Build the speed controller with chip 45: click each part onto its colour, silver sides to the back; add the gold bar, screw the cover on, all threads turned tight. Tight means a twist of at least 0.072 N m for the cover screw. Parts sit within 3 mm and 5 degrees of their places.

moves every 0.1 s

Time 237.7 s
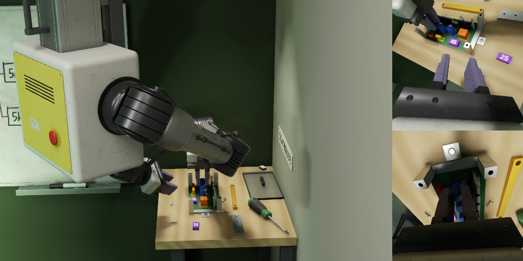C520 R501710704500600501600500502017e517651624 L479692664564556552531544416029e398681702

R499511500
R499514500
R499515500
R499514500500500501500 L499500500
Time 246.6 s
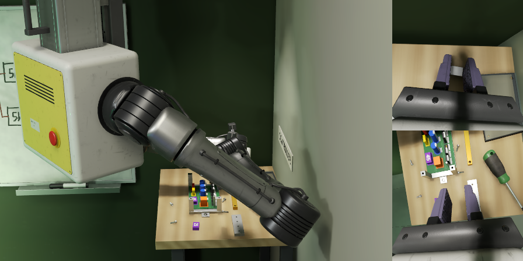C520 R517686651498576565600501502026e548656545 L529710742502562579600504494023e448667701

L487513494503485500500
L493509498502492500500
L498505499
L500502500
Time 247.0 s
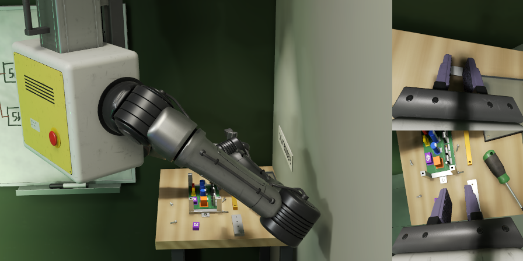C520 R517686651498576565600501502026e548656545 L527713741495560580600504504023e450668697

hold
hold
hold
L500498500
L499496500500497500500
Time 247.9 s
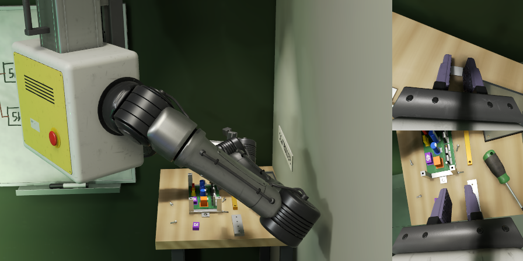C520 R517686651498576565600501502026e548656545 L523712740472561574595504532023e456665693

L490501495501474500500
L493503496501482501500
L496504497500490501500
L498504498
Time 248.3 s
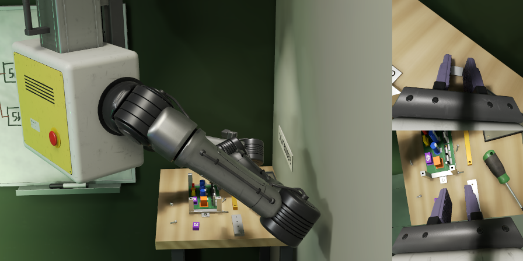C520 R517686651498576565600501502026e548656545 L521713738455560566584504553023e467658688

hold
hold
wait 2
L501500500500500500513
hold
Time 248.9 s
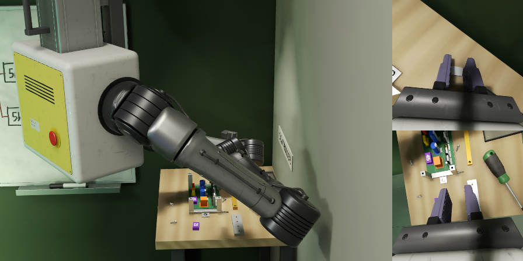C520 R517686651498576565600501502026e548656545 L521714738456560566585504553023e467658687

hold
hold
hold
hold
L500499499
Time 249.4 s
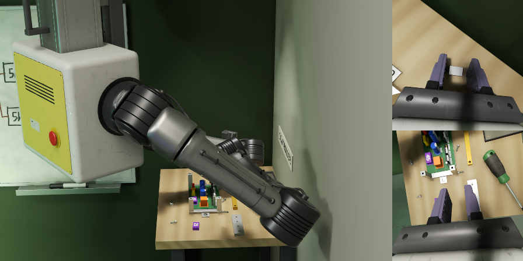C520 R517686651498576565600501502026e548656545 L521713738456560566585504553036e467657687

L502497497
L504495495500498497500
L506493494500494491500
L505494496499489484496
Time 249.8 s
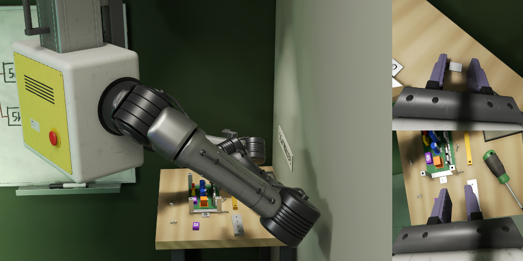C520 R517686651498576565600501502026e548656545 L522712736457563565583499556036e467658688

L504496499498484477500
L502498502498479474500
L502499503497476473500
L503499503496474474500
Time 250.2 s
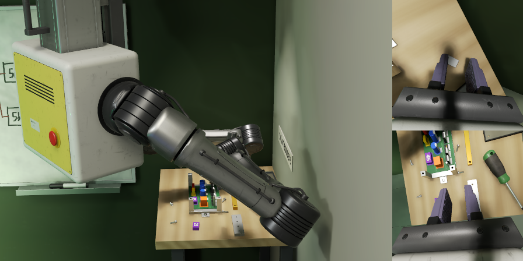C520 R517686651498576565600501502026e548656545 L524710736466579551559477577032e462661691

L502499503495473475500
L502498503494473477500
L502498503492472478500
L503498502491471480500
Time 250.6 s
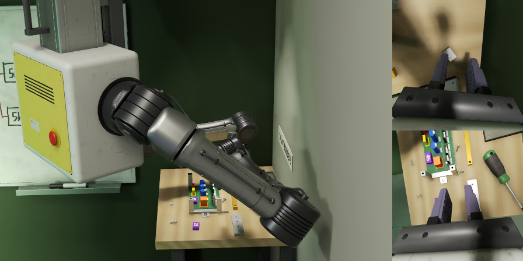C520 R517686651498576565600501502026e548656545 L525710738479593531516472595032e459663692

L503498502490469481500
L503497502489469483500
L502497502489470485500
L502498502490475489500
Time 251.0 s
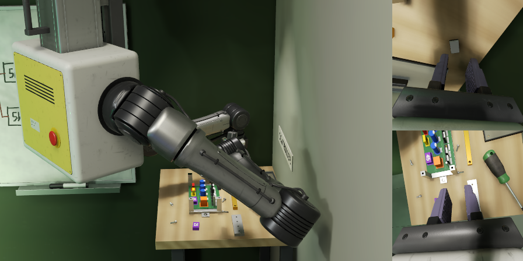C520 R517686651498576565600501502026e548656545 L526708738494599509468489594032e459664692

L502499501492481493500
L502499500495489496500
L501499500
L500500500499499499500
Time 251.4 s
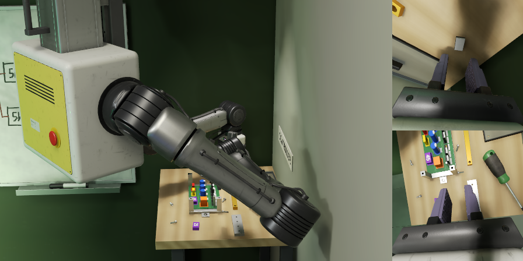C520 R517686651498576565600501502026e548656545 L526708739500600500450500587032e459663692

hold
hold
L500503500
L500507500
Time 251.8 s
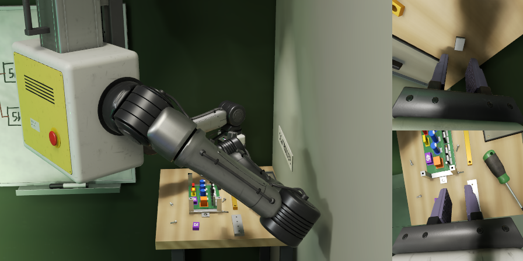C520 R517686651498576565600501502026e548656545 L526709739501600500450500587032e459663692

L500513500
L500517500500499500500
L500517500
L500514500
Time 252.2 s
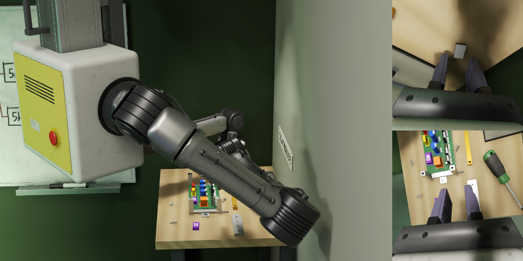C520 R517686651498576565600501502026e548656545 L526715739500600500449500586032e459663692

L501509500
L500506500
hold
hold
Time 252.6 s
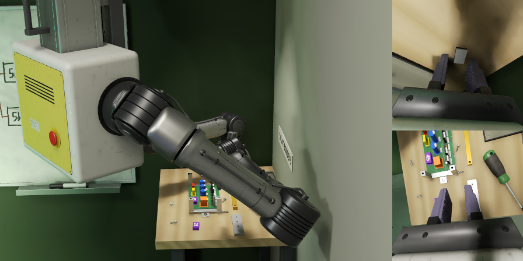C520 R517686651498576565600501502026e548656545 L526718739500600500449500586032e459663692

L500500500500500501477
hold
hold
hold
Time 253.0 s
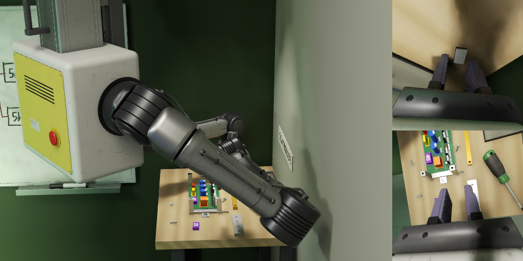C520 R517686651498576565600501502026e548656545 L526718739500600500449500586029e460662692

hold
hold
hold
hold
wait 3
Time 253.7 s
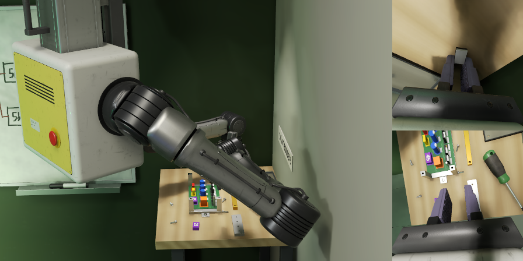C520 R517686651498576565600501502026e548656545 L526718739500600500449500586015e460662692

Le495499506
Le491499512
Le490498515
Le491497514
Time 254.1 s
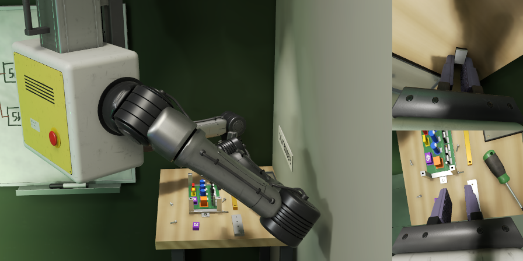C520 R517686651498576565600501502026e548656545 L526718739499600500449500586015e457662696

Le491495514
Le492494514
Le492494514
Le493493514
